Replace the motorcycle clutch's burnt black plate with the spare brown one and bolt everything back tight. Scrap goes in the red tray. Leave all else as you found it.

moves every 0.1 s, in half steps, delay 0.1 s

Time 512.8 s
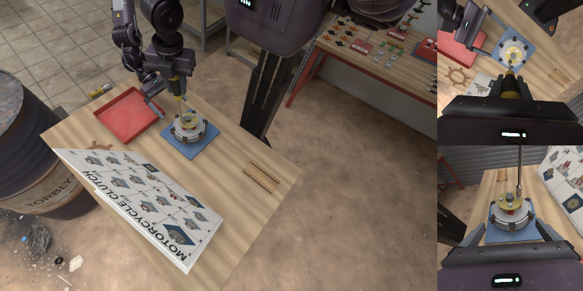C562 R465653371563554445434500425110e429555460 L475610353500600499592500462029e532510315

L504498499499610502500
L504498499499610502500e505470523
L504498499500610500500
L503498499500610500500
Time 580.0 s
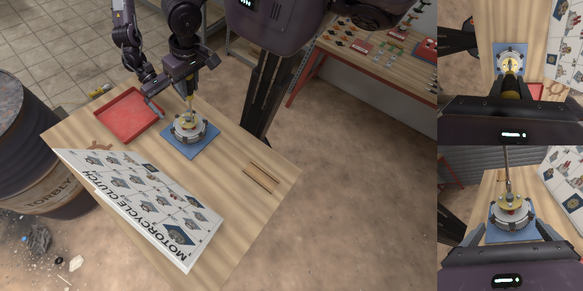C562 R465653371563554445434500425110e429555460 L484610353498600501422499438029e540496321

L500498500500610500500
L500498500499610502500
L500498500499610502500
L502498501500602500500
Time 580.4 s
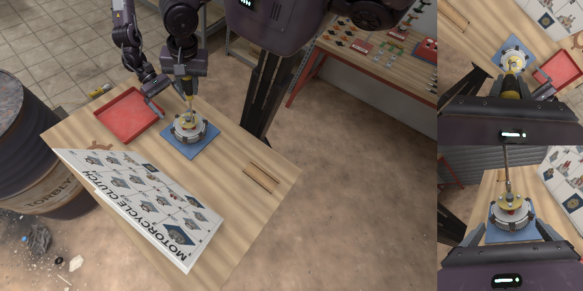C562 R465653371564554445434500425110e429555460 L483610353500600502401499517029e540491329

L504500501498564499500
L504504501
L503508499500502500500
L503506499
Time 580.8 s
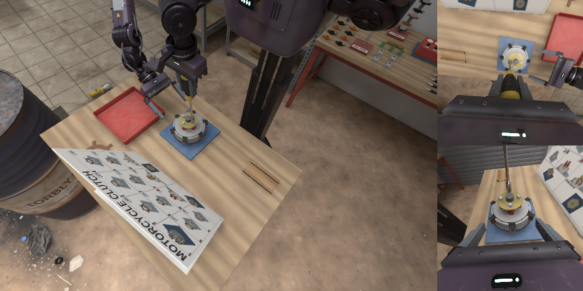C562 R465653371563554445434500425110e429555460 L483611353500600501421500561029e539489334

L504504499500500500500
hold
hold
hold
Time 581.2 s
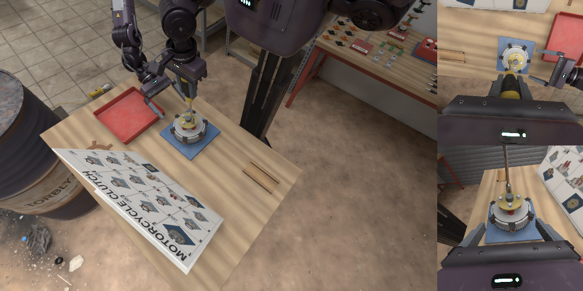C562 R465653371563554445434500425110e429555460 L483612353500600502421499561029e538490334

L504498499498452499500
L504498499500406500500
L505498497500390500500
L505498497502388501500
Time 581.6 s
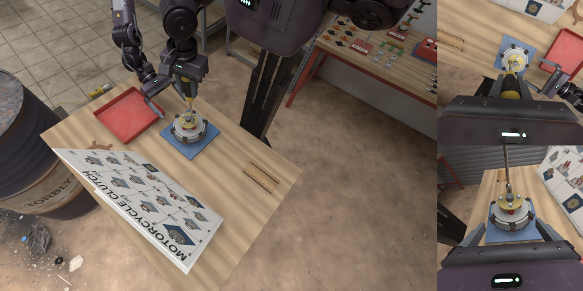C562 R465653371563554445434500425110e429555460 L483612353500600501402500520029e538493328

L506498500500388500500
L506498502500390500500
L505498504500388500500
L503498503500388500500
